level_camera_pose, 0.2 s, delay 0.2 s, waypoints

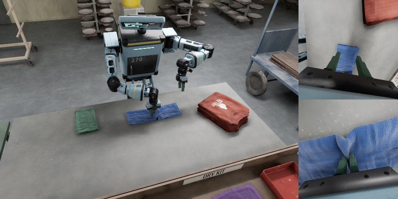R 61 1185 1177, 2 100 0, 96 -1 29, 10. L 284 1010 1294, 6 98 -17, 28 -18 -94, 49. Base. Camera 2004, 2 66 75, 100 -3 0
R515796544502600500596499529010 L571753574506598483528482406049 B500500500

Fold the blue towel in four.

R515789544501600500596499529006 L571753573
